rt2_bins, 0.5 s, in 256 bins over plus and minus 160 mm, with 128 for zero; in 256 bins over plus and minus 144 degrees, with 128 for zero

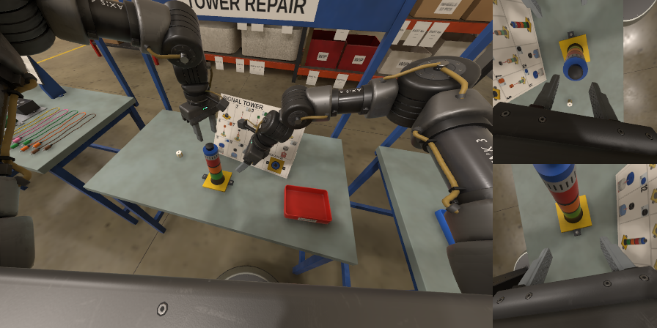R 525 35 190, 11 49 -87, 97 -22 0, 80. L 553 158 294, 0 0 -100, -77 64 0, 50. Base. Camera 126 3 666, 62 3 -78, 5 -100 0

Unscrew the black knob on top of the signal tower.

0 128 128 128 128 128 128 70 128 128 128 128 128 76 139 128 128 128
